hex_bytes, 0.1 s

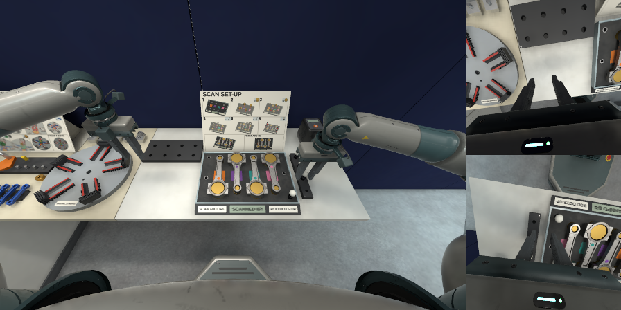R 278 514 324, 0 100 0, -100 0 0, 38. L -372 449 373, 0 100 0, 100 0 0, 46. Base. Head 0 50. Camera 603, 0 77 64, 100 0 0

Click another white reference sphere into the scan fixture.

7A37AA84D800800800B3F800800800800800800A3B800800800800800
